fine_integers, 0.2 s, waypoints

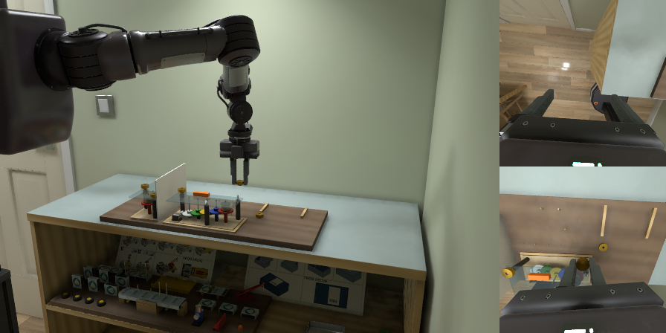R 500 -384 133, -1 0 -100, 13 -99 0, 24. L 481 420 290, 0 0 -100, 0 -100 0, 110. Base. Camera -648 -799 497, 92 31 -25, 32 -95 0
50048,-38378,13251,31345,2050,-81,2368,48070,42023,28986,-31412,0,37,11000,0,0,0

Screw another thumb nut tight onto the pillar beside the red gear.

47265,-38979,13199,29738,10376,-110,16,48063,42128,28966,-31409,-1,15,11000,3,-9,5
